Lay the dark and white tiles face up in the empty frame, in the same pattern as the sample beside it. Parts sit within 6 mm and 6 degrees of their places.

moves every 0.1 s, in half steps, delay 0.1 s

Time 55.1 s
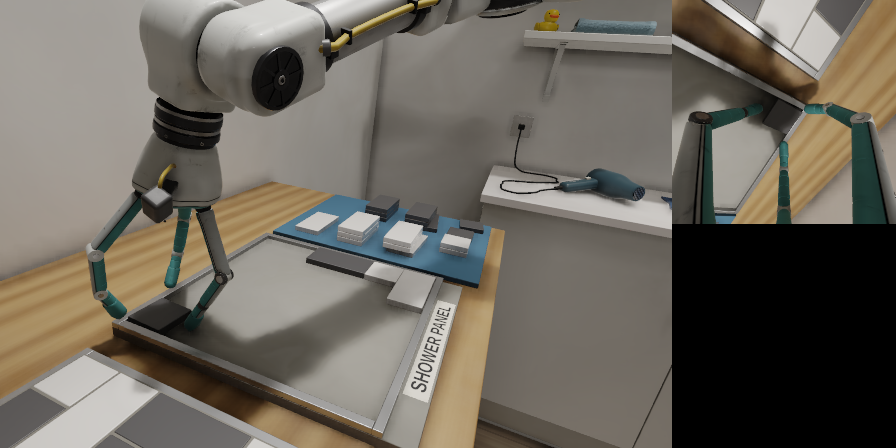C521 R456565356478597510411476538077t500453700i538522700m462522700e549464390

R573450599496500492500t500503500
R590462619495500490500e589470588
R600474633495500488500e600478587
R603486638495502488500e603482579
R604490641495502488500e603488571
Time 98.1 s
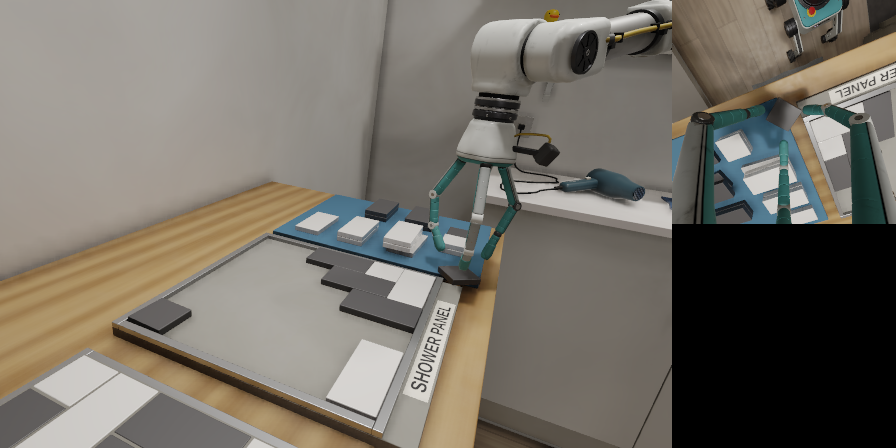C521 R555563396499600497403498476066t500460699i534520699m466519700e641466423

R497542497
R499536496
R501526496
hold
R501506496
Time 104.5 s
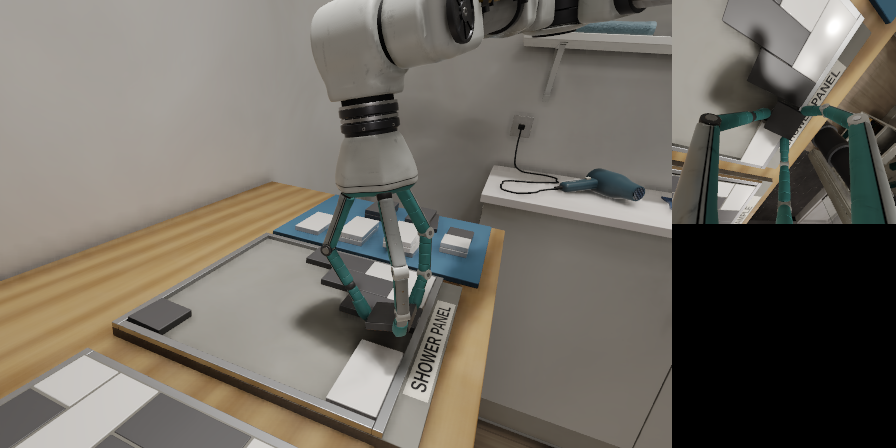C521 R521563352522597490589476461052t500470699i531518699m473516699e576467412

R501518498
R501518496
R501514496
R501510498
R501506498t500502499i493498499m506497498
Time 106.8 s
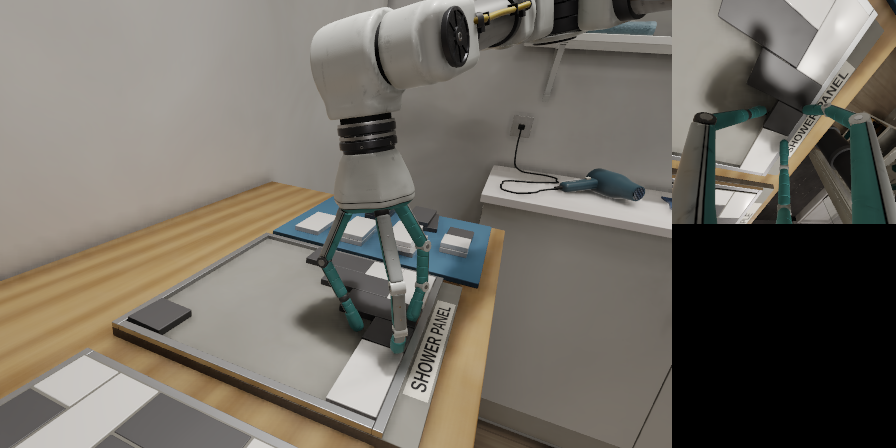C521 R521567352521597490589476461064t500463700i534519699m467519699e576469412

R504488508502500501500t500488500i505503500m494503500
R506474521501500503500t500487500m495503500e521478513
R515460551503500505500t500490500
R525450579504500508500t500501500
R537454615505500510500t500505500
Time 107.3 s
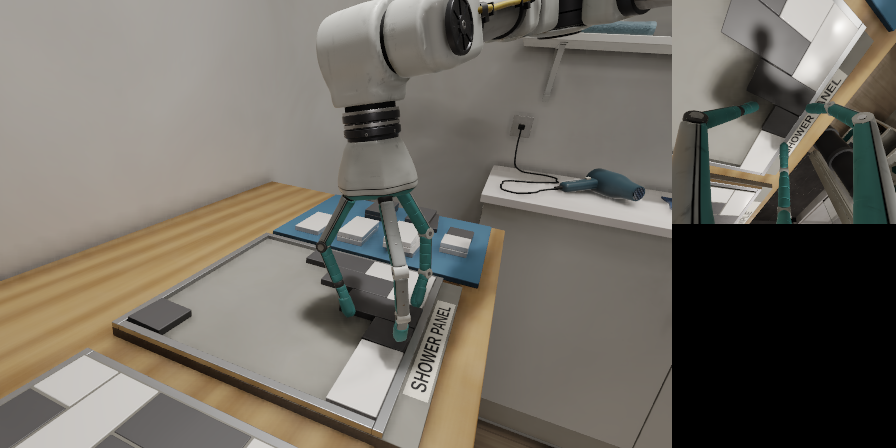C521 R522562359519598491589479461080t500450699i538522699m462522699e581466415

R543462640506500513500t500506500
R548474658506500513500
R550484665508500513500e641492537
R549492667508500515500e636490529
R549496667508500515500
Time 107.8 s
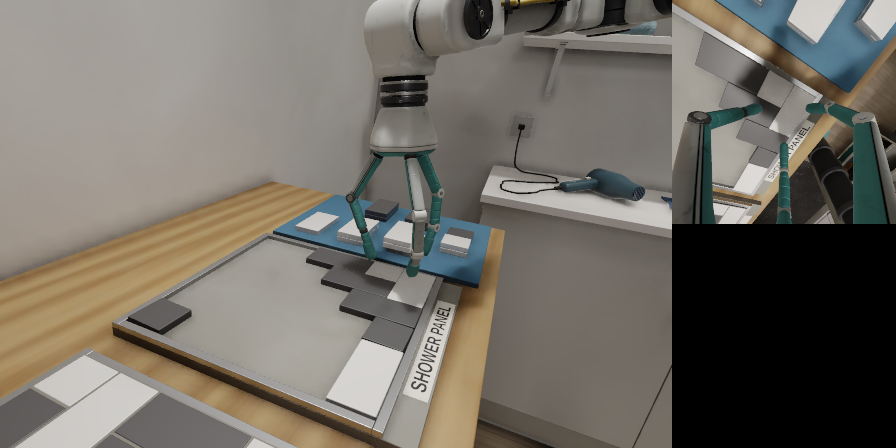C521 R530558388511599494591488460076t500455699i538522699m462522699e606463423

R547500660508502513500
R546500651508502513500
R538500630507500511500
R533500607507500511500
R522500574
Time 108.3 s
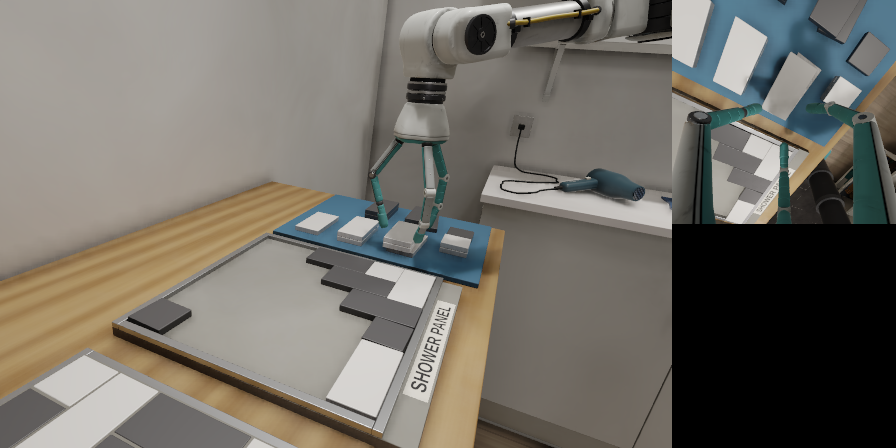C521 R538558417502600498591497459076t500455699i538522699m462522699e626464425

R516500547
R509500524
hold
hold
hold
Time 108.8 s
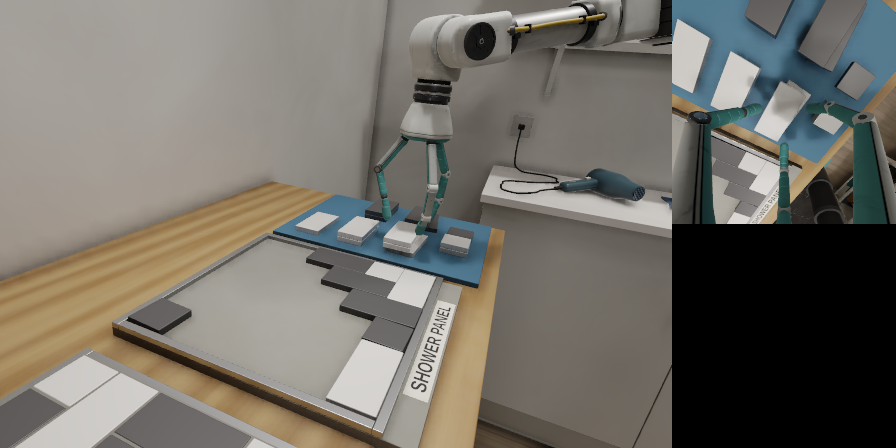C521 R540559423500600500591500459076t500455699i539522699m462522699e629464424

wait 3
R501506496
R501516496
R501526496
R501530496
R501524496501500503500
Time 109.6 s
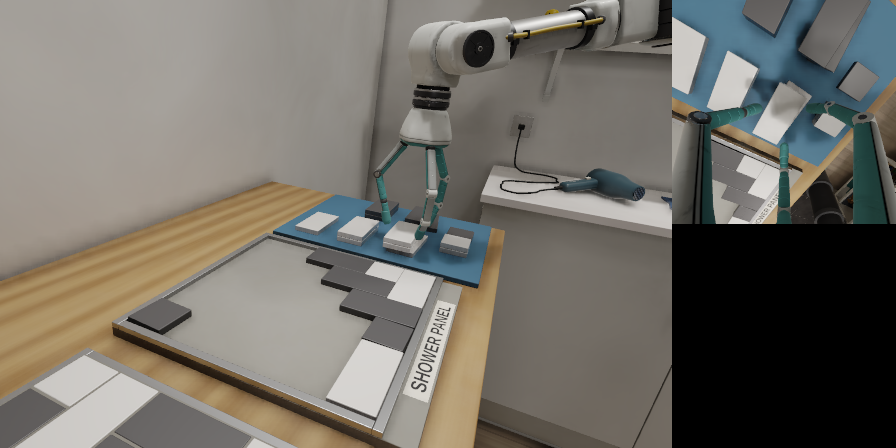C521 R540562423500600500591500459076t500455699i539522699m462522699e628465424

R501518496
hold
hold
hold
Rt500503500i498499500m502498500
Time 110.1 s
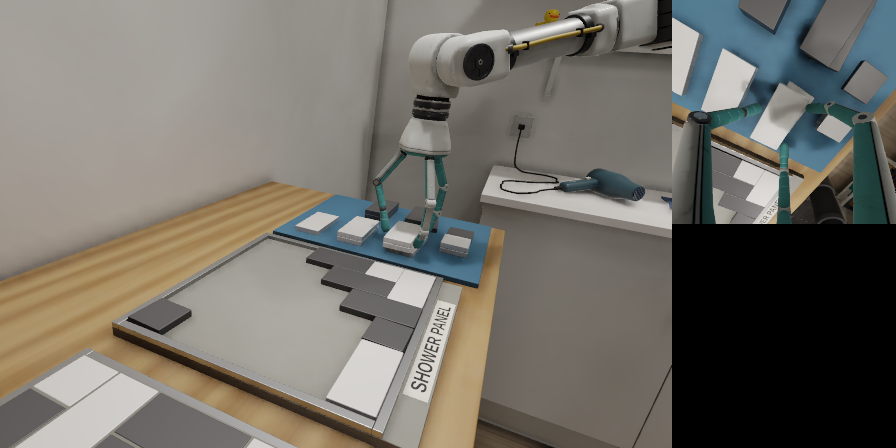C521 R540565423499600501591501459076t500455699i538522699m462522699e629466424

Rt500505500i496497500m504497500
Rt500505500
Rt500505500i496498500m504498500
Rt500502500
Rt500505499i493496499m507496499
Rt500505499
Rt500507499i494495499m506495499
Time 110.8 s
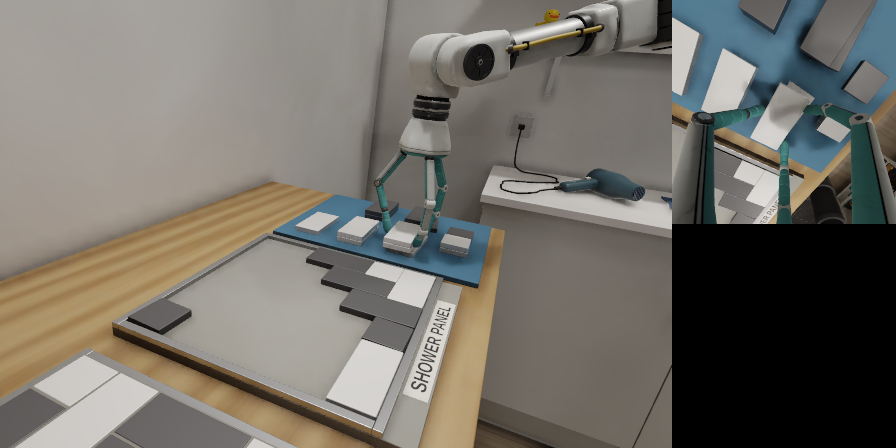C521 R540565423499600501591501459064t500461699i532520699m468520699e629466424

Rt500508499m504495499
Ri497495499
Rt500507499m503494499
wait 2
R492486491i498494499m502494499
R481476481
R453466462501500503500
R428464443503500505500i499495500
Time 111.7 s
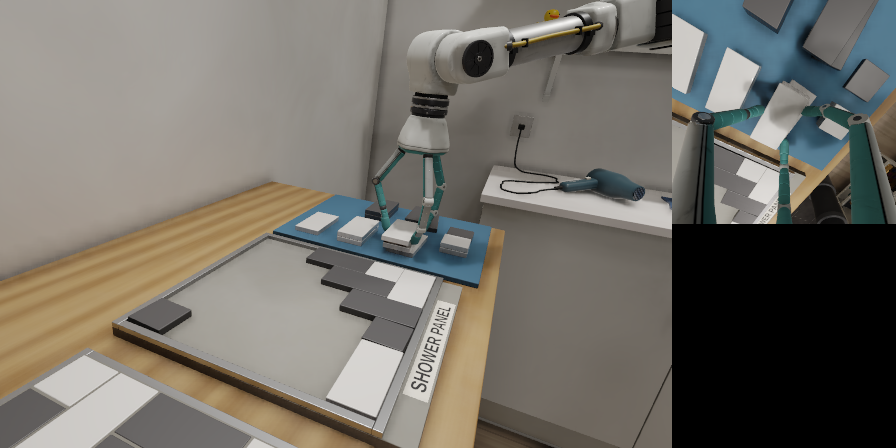C521 R537563421499600501591501459062t500461699i531519699m469518699e626465424

R397468421504500508500
R375476405505500510500e387492493
R362484395505500512500e370496486
R357490389505500512500
R353494388505500512500
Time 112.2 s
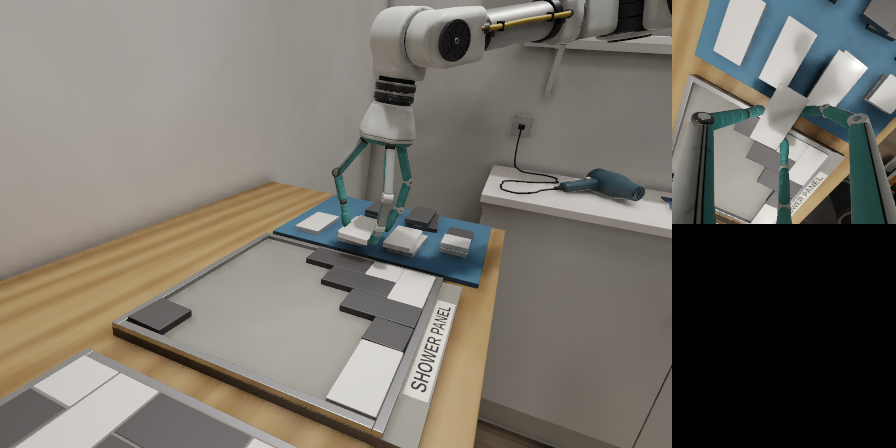C521 R514559405494600503591507459062t500461699i531519699m469518699e605464423

R353496388505500512500
R351498387505500512500
R356502386505498512500e363514441
R359508390505498512500e366516432
R367512396505498512500e380516430
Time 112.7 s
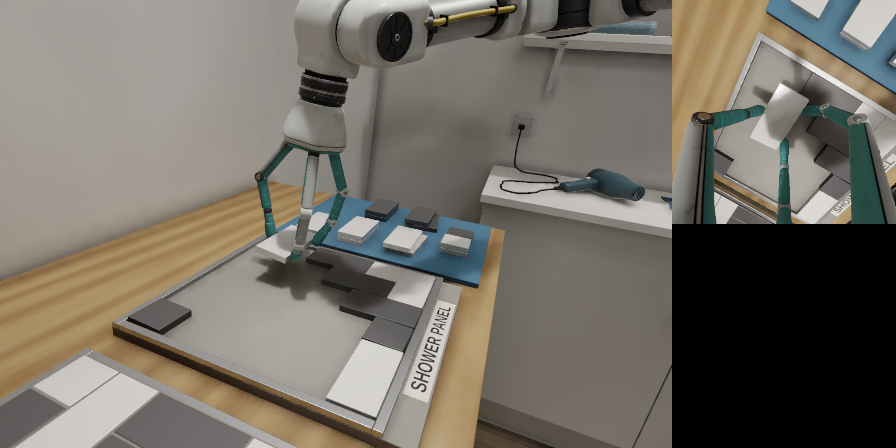C521 R485559385487599506591515460062t500461699i531519699m469518699e577467413

R386516411505500512500e399518434
R408516426503500509500
R437512448502500507500
R459508466
hold
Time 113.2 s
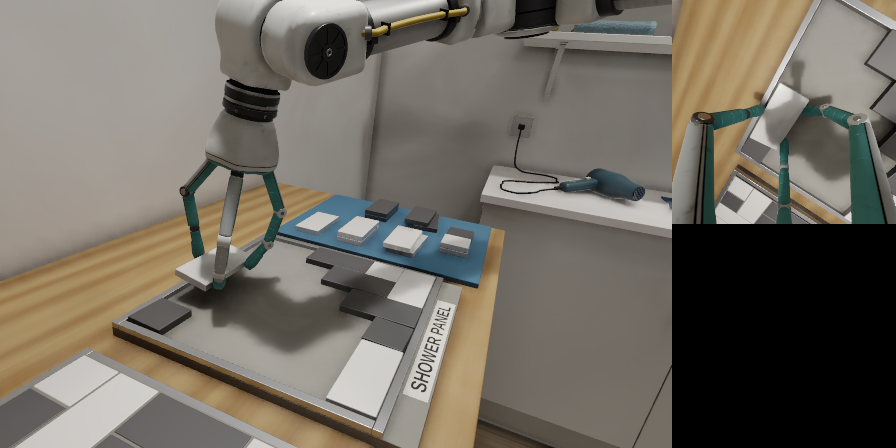C521 R466563372482598508590520461062t500461699i531519699m469518699e561470403

R490500491
R497498495501500503500
hold
hold
hold
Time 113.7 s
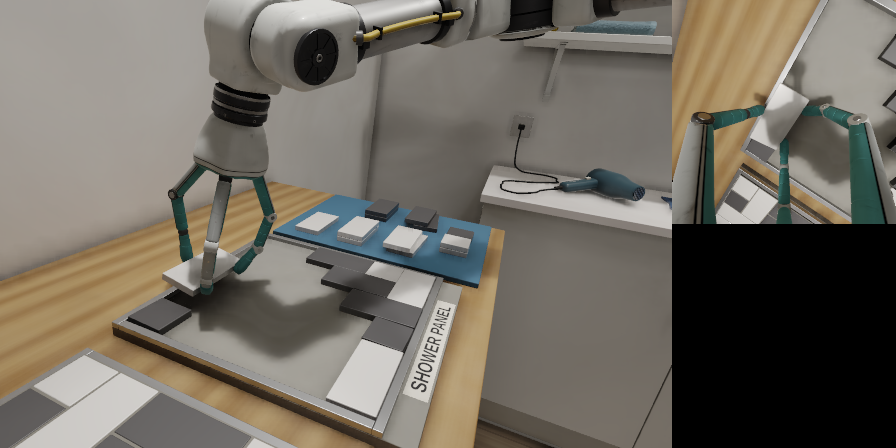C521 R465563371481598509589521461062t500461699i531519699m469518699e560470402

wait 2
R503504499
R501510498501498498500
R501516498e492506491
R501518496e492508491
R502518494e496506494
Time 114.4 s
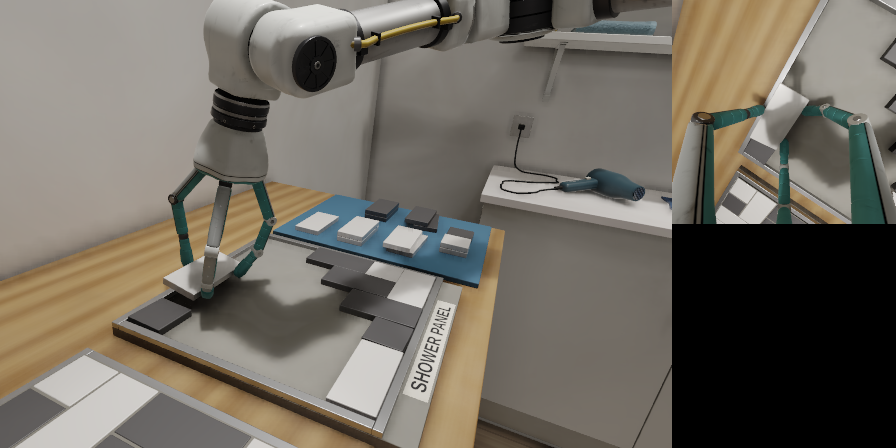C521 R465565371482598509590520461062t500461699i531519699m469518699e560471401

R502516494
R500510494
R499504496t500505500i499496500m501496500
Rt500502500i500499500m500499500
Rt500499500i501500500m499500500
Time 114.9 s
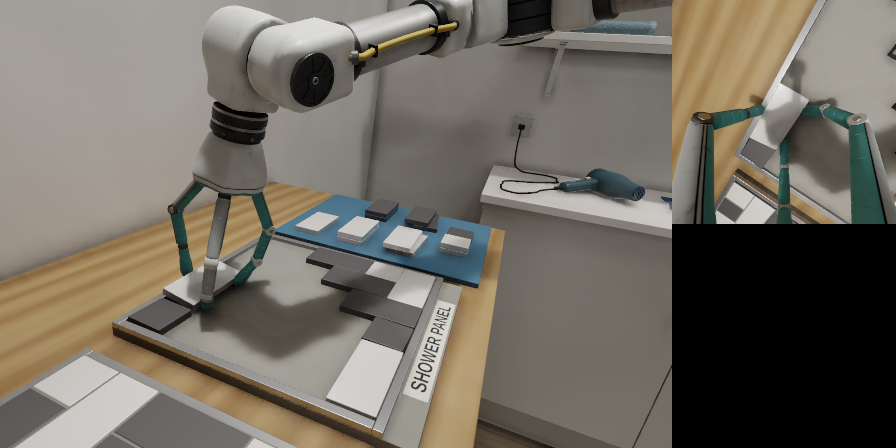C521 R465568371482598509590520461062t500460700i531519700m469519699e559472400

R501498496i501501500m499501500
Rt500498500i502501500m498501500
Rt500498500i503501500m497501500
Rt500497500i505502500m495502500
Rt500499500i504502500
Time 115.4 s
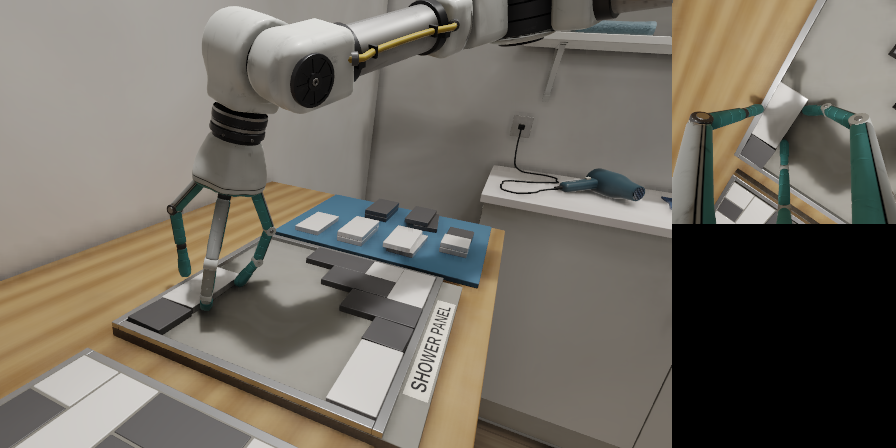C521 R465568371482598509590520461069t500457700i534520699m466520699e559472400

Rm497502500
Rm498502500
Ri502501500m498502500
hold
Rm498502500
hold
Ri500501500m498501501
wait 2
R507488504t500499500i501500500m497502501
R516476516501500498500
R534462538499502496500m497502500
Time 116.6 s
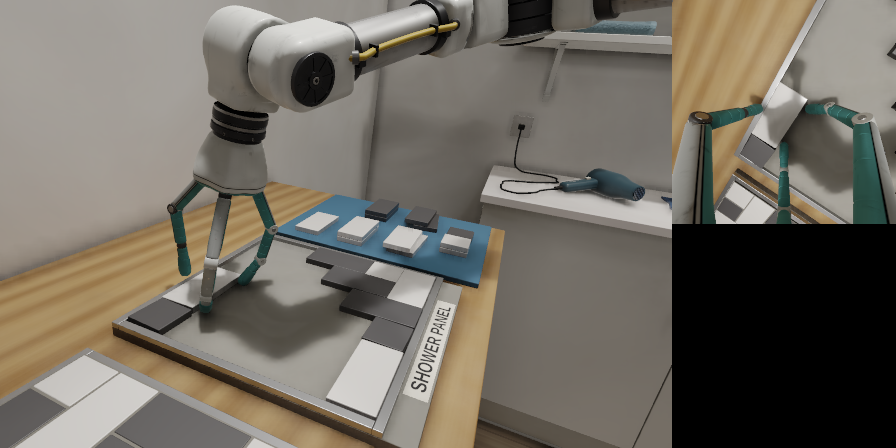C521 R465567371482598509590520462076t500456700i538522699m461523700e560471401

R554454561497502495500m500500499
R577460588496502492500m501499499
R594470606497500491500e591476563
R605480618495500490500m501499500e601480564
R608486623495500490500e605482559
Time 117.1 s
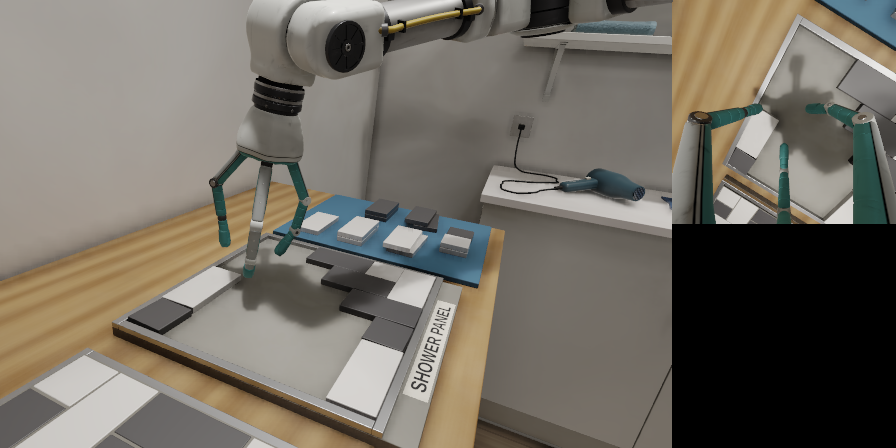C521 R479561388486599507591515460076t500456700i538522699m461523699e574467412

R609494623495500488500e603488552
R611496626495502488500
R609498623495502488500
R609498623495502488500
R606498620495500488500
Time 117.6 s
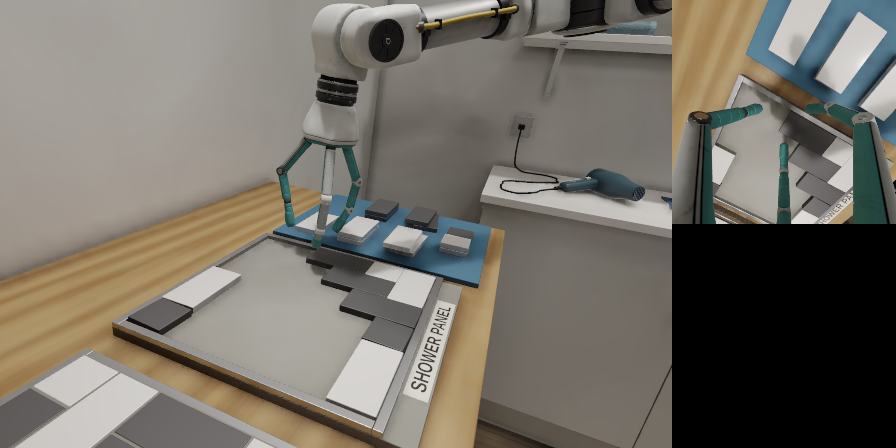C521 R501560412493600503591507459075t500456700i538522699m462522699e595465420

R600500612495500490500e577496521
R586500597497500491500e563492514
R571500580498500493500e549494510
R552500554
R533502534499500496500
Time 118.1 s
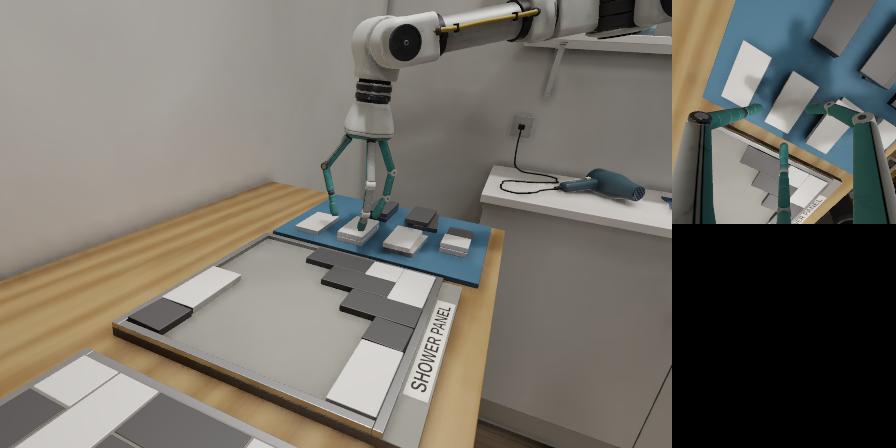C521 R518561430499600500591501459075t500456700i538522699m462522699e607464423

R518500516
R508498507
hold
hold
hold
hold
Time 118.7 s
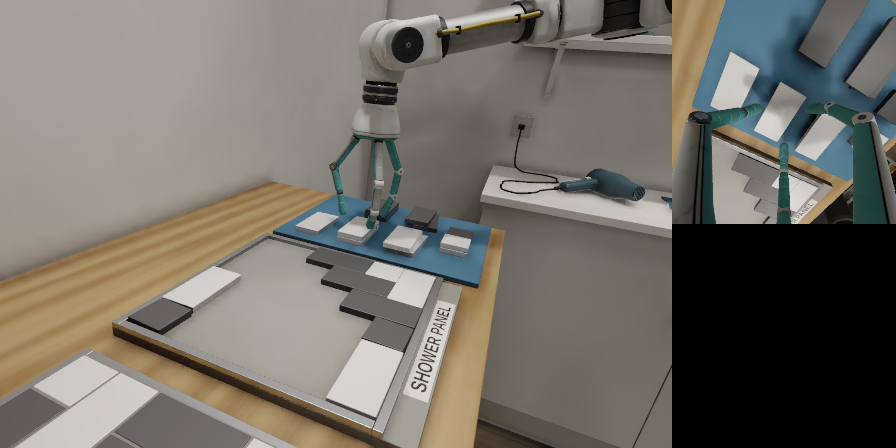C521 R520561433500600500591500459075t500456700i538522699m462522699e609464424

hold
R501506496
R501516496
R501526496500502500500
R501530496
R501526496
R501518496
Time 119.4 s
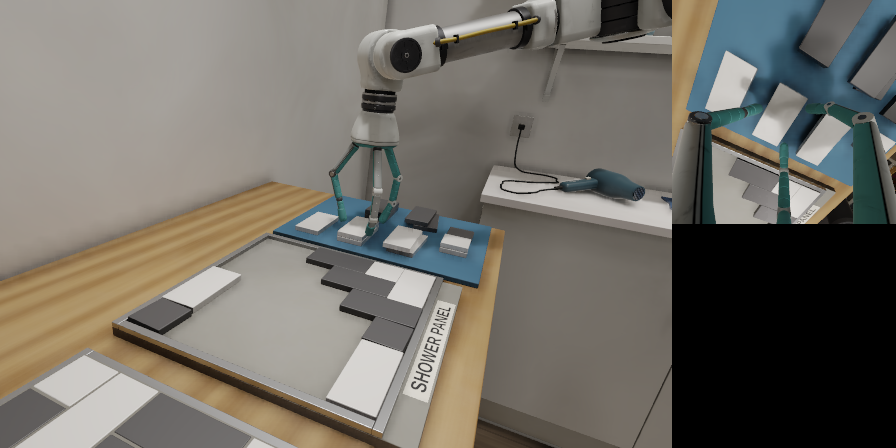C521 R520566432500600500591500459075t500456700i538522699m462522699e608466423

hold
hold
hold
Rt500503500i498498500m502499500
Rt500505500i496497500m504498500
Rt500505500
